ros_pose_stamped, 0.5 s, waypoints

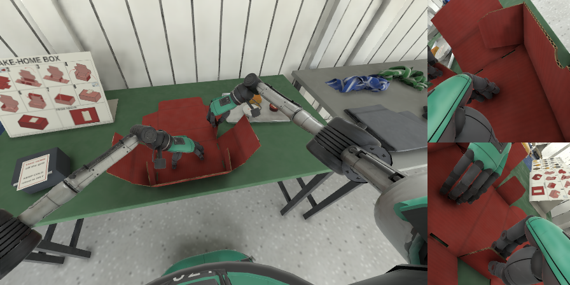R 613 -135 69, 20 11 -97, -3 99 11, 0, tips 15 39 125, 24 54 125, 6 54 125, -10 40 66, -22 39 59. L 478 3 16, 2 -3 -100, -22 97 -3, 95, tips 15 9 123, 21 -102 125, 4 -101 125, -13 -103 122, -28 -102 104. Base. Head -11 46. Camera 110 -15 560, 63 -14 -77, -20 -98 2
right_pose: {position: {x: 0.6131, y: -0.1348, z: 0.0690}, orientation: {x: -0.009, y: 0.993, z: 0.056, w: 0.103}}
right_gripper: {position: 0.0000}
right_thumb: {thumb_x: 0.0151, thumb_y: 0.0393, thumb_z: 0.1246}
right_index: {index_x: 0.0241, index_y: 0.0538, index_z: 0.1253}
right_middle: {middle_x: 0.0062, middle_y: 0.0540, middle_z: 0.1252}
right_ring: {ring_x: -0.0099, ring_y: 0.0403, ring_z: 0.0658}
right_little: {little_x: -0.0215, little_y: 0.0388, little_z: 0.0591}
left_pose: {position: {x: 0.4778, y: 0.0028, z: 0.0156}, orientation: {x: -0.113, y: 0.994, z: -0.014, w: 0.007}}
left_gripper: {position: 0.0955}
left_thumb: {thumb_x: 0.0146, thumb_y: 0.0093, thumb_z: 0.1235}
left_index: {index_x: 0.0212, index_y: -0.1017, index_z: 0.1253}
left_middle: {middle_x: 0.0045, middle_y: -0.1006, middle_z: 0.1252}
left_ring: {ring_x: -0.0126, ring_y: -0.1029, ring_z: 0.1216}
left_little: {little_x: -0.0281, little_y: -0.1018, little_z: 0.1037}
base: {forward: 0.0000, left: 0.0000, turn_left: 0.000}
head: {pan: -0.199, tilt: 0.800}

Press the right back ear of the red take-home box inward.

right_pose: {position: {x: 0.6143, y: -0.1347, z: 0.0689}, orientation: {x: -0.009, y: 0.993, z: 0.057, w: 0.102}}
right_thumb: {thumb_x: 0.0190, thumb_y: 0.0704, thumb_z: 0.1088}
right_index: {index_x: 0.0198, index_y: 0.0388, index_z: 0.1181}
right_middle: {middle_x: 0.0052, middle_y: 0.0390, middle_z: 0.1172}
right_ring: {ring_x: -0.0099, ring_y: 0.0403, ring_z: 0.0606}
right_little: {little_x: -0.0202, little_y: 0.0393, little_z: 0.0551}
left_pose: {position: {x: 0.4761, y: 0.0054, z: 0.0011}, orientation: {x: -0.113, y: 0.994, z: 0.000, w: -0.001}}
left_thumb: {thumb_x: 0.0167, thumb_y: 0.0060, thumb_z: 0.1239}
left_index: {index_x: 0.0214, index_y: -0.1027, index_z: 0.1256}
left_middle: {middle_x: 0.0023, middle_y: -0.1077, middle_z: 0.1264}
left_ring: {ring_x: -0.0127, ring_y: -0.1031, ring_z: 0.1216}
left_little: {little_x: -0.0280, little_y: -0.1021, little_z: 0.1041}
base: {forward: -0.0001, left: -0.0001, turn_left: 0.000}
